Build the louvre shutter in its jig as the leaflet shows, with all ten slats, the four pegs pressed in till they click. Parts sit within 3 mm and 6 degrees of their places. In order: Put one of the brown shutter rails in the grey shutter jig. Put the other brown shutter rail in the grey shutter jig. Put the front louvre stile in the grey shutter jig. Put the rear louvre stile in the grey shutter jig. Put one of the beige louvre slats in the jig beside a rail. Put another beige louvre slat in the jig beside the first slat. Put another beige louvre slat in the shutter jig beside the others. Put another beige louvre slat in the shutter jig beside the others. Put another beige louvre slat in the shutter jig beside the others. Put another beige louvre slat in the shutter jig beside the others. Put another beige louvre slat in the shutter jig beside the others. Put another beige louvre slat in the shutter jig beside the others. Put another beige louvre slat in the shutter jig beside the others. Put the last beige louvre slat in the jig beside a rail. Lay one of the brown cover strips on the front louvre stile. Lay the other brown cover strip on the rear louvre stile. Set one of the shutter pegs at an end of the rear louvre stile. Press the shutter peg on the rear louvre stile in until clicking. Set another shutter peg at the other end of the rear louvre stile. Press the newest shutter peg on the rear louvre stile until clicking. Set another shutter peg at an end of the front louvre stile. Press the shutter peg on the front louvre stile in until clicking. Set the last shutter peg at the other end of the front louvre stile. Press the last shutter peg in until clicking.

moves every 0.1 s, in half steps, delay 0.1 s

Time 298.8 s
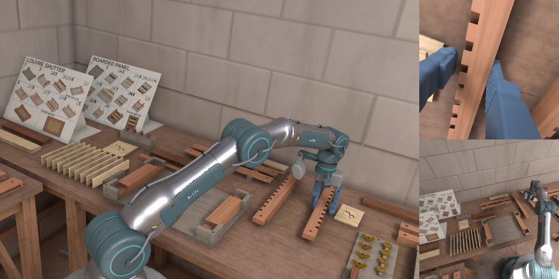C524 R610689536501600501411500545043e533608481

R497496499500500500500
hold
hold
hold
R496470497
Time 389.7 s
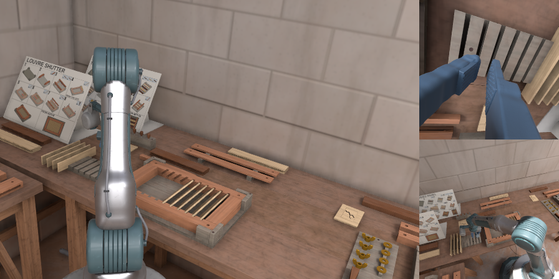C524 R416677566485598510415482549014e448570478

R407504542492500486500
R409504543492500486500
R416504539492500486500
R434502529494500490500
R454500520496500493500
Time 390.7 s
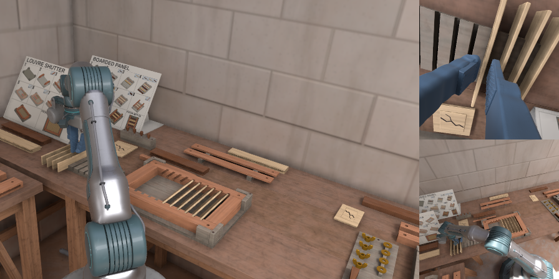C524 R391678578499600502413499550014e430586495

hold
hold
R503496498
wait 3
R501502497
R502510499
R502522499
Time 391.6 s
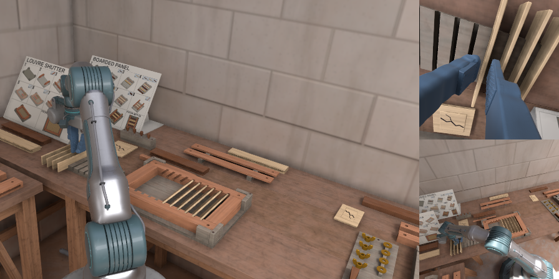C524 R391680578499600502413499550014e430586495

R503530498
R505530497
R504520495
R504508495
R502500496
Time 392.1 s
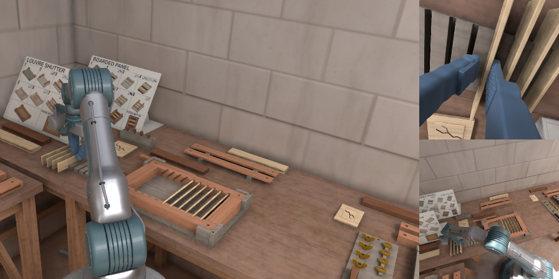C524 R392686578499600501413499550014e430587497

hold
R502496499500500500486
hold
hold
hold
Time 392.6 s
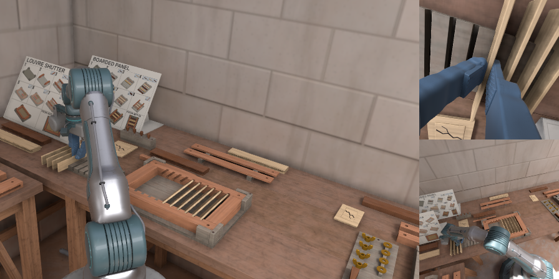C524 R392686578499600501413499550005e430587497

hold
hold
R501470497
R504444495
R524426486503500505500
R550432474505500509500
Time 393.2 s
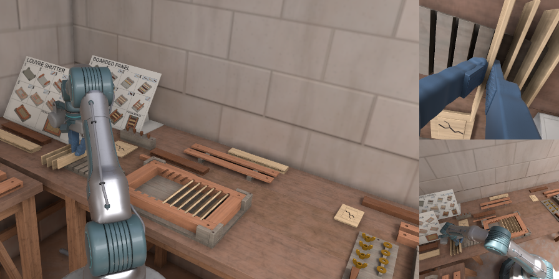C524 R392679577499600502413498550005e432584493

R575454462507500512500
R590480455508500514500
R595496452509500516500
R597496451509500516500
R597496451507500517500
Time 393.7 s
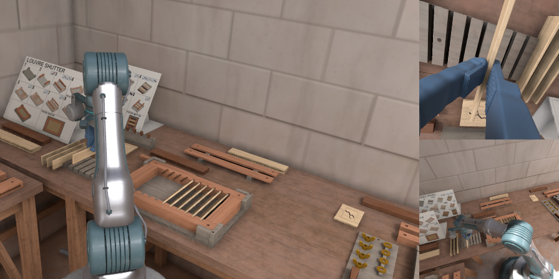C524 R413672567486599509414483549005e448569477

R597496451507500517500
R597496451509500516500
R597496451509500516500
R597496451509500516500
R598496453509500516500
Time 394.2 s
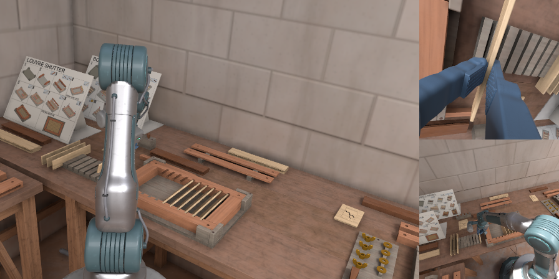C524 R438672555471594518418466547005e461562462

R597496451509500516500
R596496451509500516500
R596496451509500516500
R597496453508500514500
R596498451508500514500
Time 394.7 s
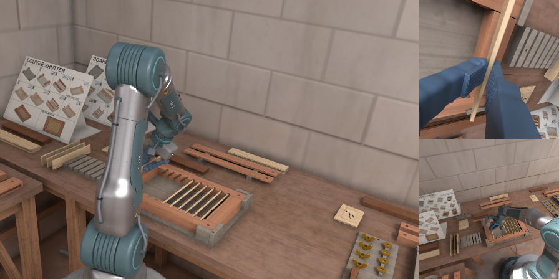C524 R464671543458587526425450543005e469560453

R595498452509500516500
R593498453507500517500
R587500458505498513500
R562512470505498509500
R534522482
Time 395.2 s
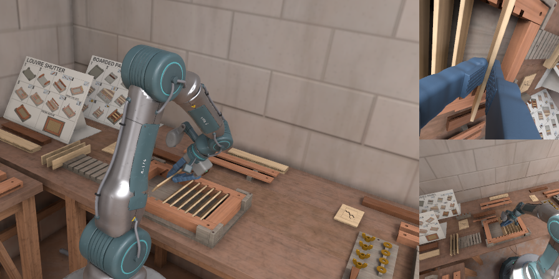C524 R487671532446578533433437539005e479561453

R511518491499500503500
hold
hold
hold
hold
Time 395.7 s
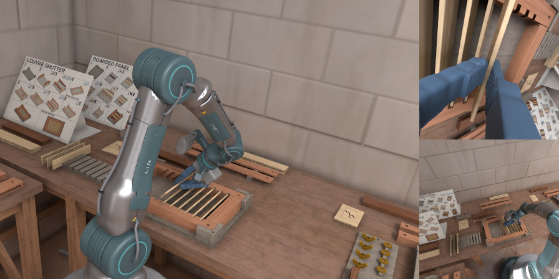C524 R490674531445577533434436539005e481562455

hold
R497498499
R496498500
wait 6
R489508502501498502500
R482518506501496506500
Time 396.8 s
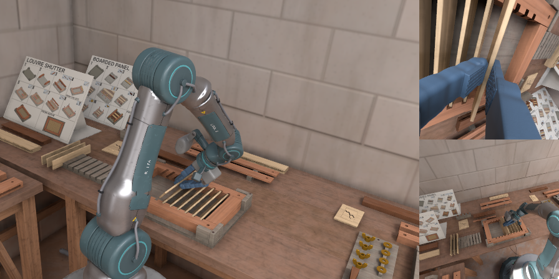C524 R490674531445577533434436539005e481562456

R483518507
R490512506
R493504504
R496502505
R496504505502502499500
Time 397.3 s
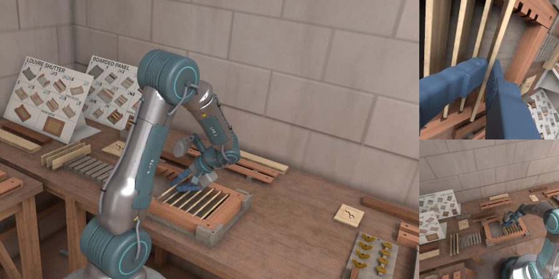C524 R487678533442575532435434537005e483564459

R495506503503504498500
R494504501
hold
hold
hold
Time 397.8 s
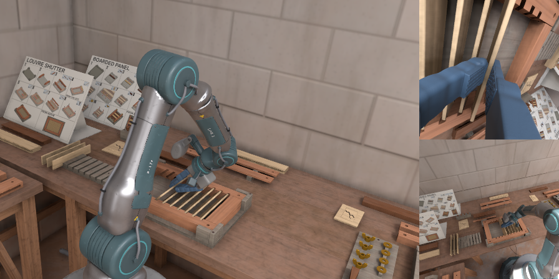C524 R486679534443575534435434538005e483563459

R499498498500500500510
R499498498500500500503
hold
hold
hold
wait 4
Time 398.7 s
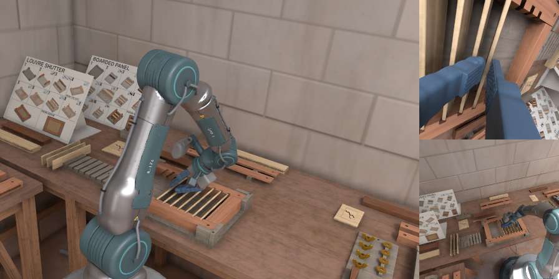C524 R486679534443575534435434538008e483564459

hold
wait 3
R504472495
R504450495501500497506
R473454509498500492500
R433476528493500488500
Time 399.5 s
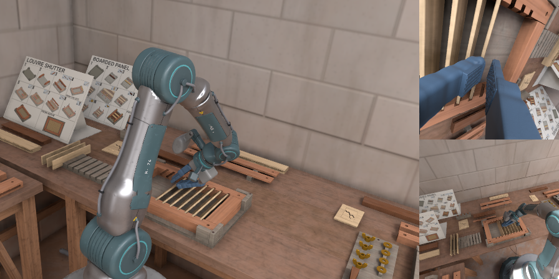C524 R485673534445576534434435538010e478561454

R407492543491500484500
R404500545490500483500
R403504545491500484500
R402506546491500484500
R401506544491500484500
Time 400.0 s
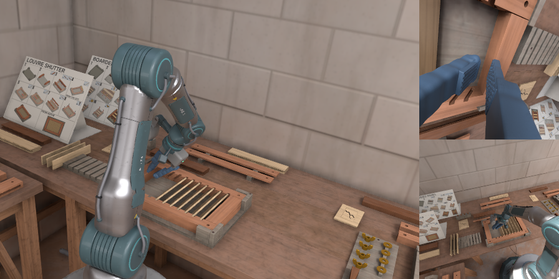C524 R461673545457586526425450543014e468560456

R403504545493500483500
R403504545493500483500
R403506545491500484500
R403506545491500484500
R405506544492500486500
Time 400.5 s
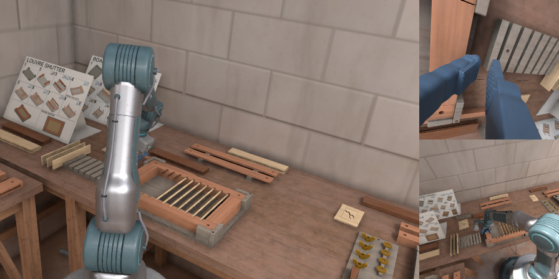C524 R436675557471594518419466547014e459563466

R405504544492500486500
R405504544491500484500
R405504544493500483500
R405506544494500485500
R405504544492500486500
